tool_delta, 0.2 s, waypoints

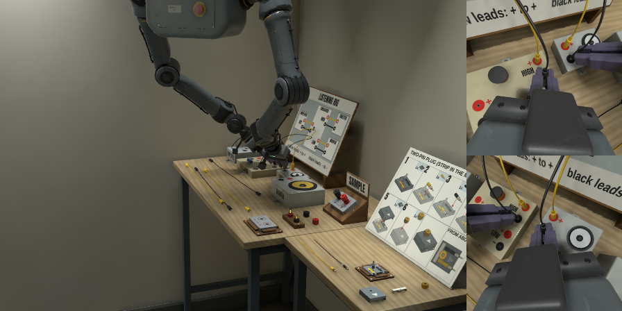R 203 688 2283, 37 69 62, 86 1 -51, 9. L 161 693 2368, 70 69 -15, -19 -1 -98, 10. Base. Camera 1580, 0 27 96, 100 0 0

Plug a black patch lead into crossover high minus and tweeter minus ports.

R493500502500499500491 L493500503500499500490 B500500500
